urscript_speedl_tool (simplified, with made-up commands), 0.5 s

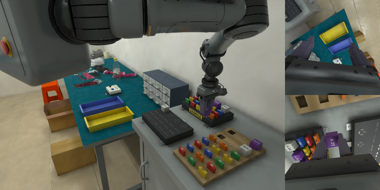R 283 440 726, 0 100 0, -89 0 -45, 31. L -253 135 902, 0 100 0, -97 0 24, 94. Base. Camera 550, -1 44 90, 100 3 0

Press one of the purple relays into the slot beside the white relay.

right: speedl(in_tool([-0.185, 0.141, -0.005, 0.00, 0.00, 0.00]), a=5)
right: rq_move(255)
left: speedl(in_tool([0.000, 0.000, 0.000, 0.00, 0.00, 0.00]), a=5)
left: rq_move(0)
set_base([0.000, 0.000, 0.000])
